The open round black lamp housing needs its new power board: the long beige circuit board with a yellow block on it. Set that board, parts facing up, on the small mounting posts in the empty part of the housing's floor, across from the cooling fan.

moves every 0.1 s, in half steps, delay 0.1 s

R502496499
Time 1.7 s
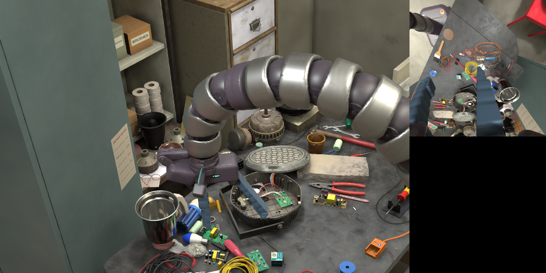C536 R484748501501600500400501497116e526636475

R505500504500498500500
R509504516503496500500
R517510537508492501500
R526518560511486502500
R536524580514482502500
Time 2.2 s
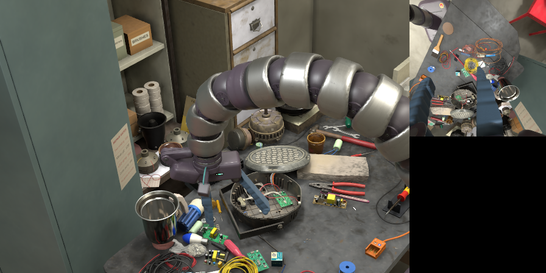C536 R487751509500600504400500490116e527637479

R542528593516478501500
R541526598517478503500
R543526597518478504500
R545524600519478506500
R550524597516480506500
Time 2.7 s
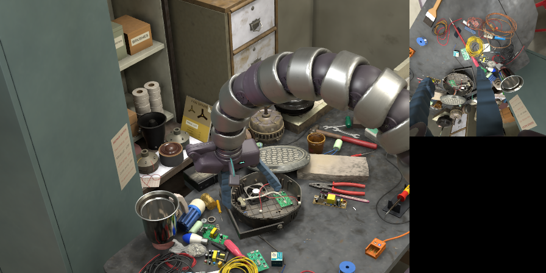C536 R498759535495598517404500470116e535642492

R553524595516480506500
R553522595516480506500
R557520592516482506500
R562520589515482507500
R568520587516482508500
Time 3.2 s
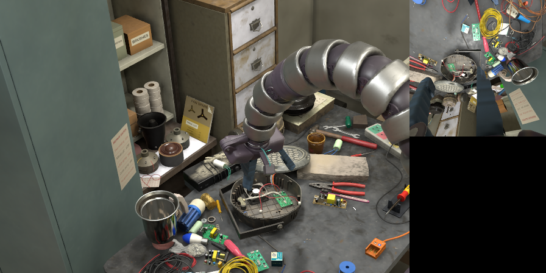C536 R513767560486596526412500453116e550648509

R570520580515482507460
R573520581515482507460
R578520577513484508460
R581518572513484508460
R586518564513482508466
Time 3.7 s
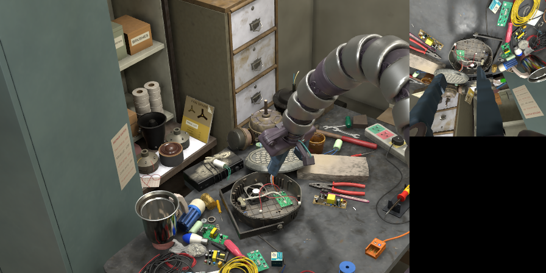C536 R533774581475591532421499439067e576656524

R587520558513482508500e616548535
R591522555511484509500
R593522547511482509500e610560509
R595524540511482509500e598562499
R598530530511482509500e584566494
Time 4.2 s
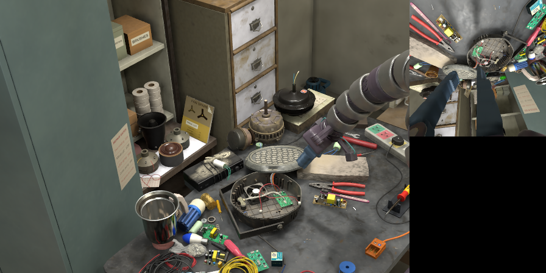C536 R557781594461585534433499426054e606672529

R591534520513478511500e570564499
R583540509511476512500e560560511
R570546504511476512500e544564520
R555550497509476513500e532570524
R534554493509476513500e521576532
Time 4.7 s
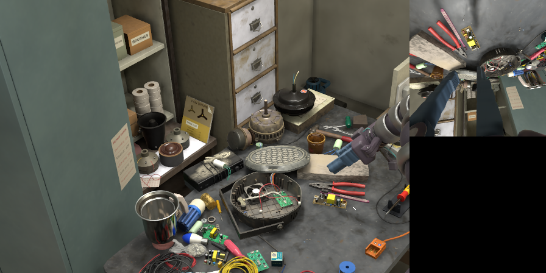C536 R577793597444576532450499413054e621689531

R515564487511476515500e517586534
R501564484508478514500e516584535
R496550484505484511500e515564528
R493532487503490508500e513542518
R494514492
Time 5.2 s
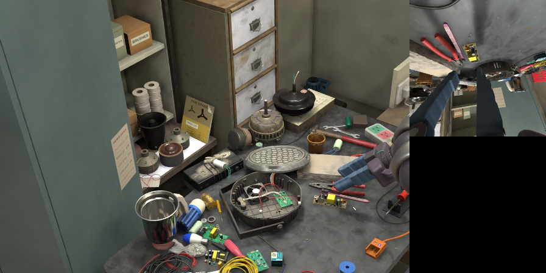C536 R578808594431568525466500406054e626707539

hold
R498498497
R499498498
hold
hold
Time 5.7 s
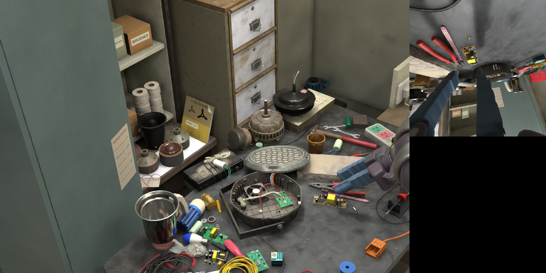C536 R578809593430567525466500406054e626708539

hold
hold
R499494496
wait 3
R491504501
R484512504500498500484
